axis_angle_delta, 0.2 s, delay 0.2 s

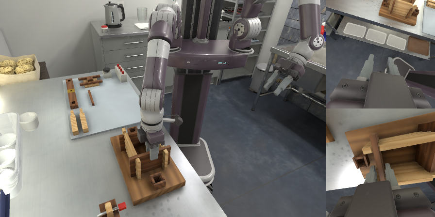R 586 -276 121, 0 1 -100, -93 -37 0, 26. L 396 206 273, 31 -59 -75, -89 -46 0, 36. Base. Camera 1088 -285 673, -81 7 -58, 5 100 4

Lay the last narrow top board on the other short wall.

right position: 0.0 0.0 0.6; rotation: -0.78 -0.61 0.16 0.1
left position: 0.0 0.0 0.0
base: 0.0 0.0 0.0
